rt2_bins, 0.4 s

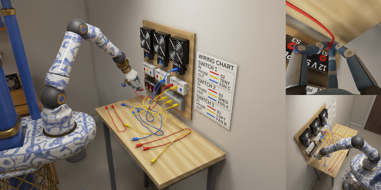R 538 307 100, 44 10 -89, -25 97 -1, 6, tips 0 -23 145, 4 -1 148, -6 -1 148. Base. Camera 179 -1123 771, 23 87 -44, 96 -28 -4

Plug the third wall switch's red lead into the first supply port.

0 132 134 135 131 116 126 199 128 128 128 128 128 128 128 128 128 128 128 128
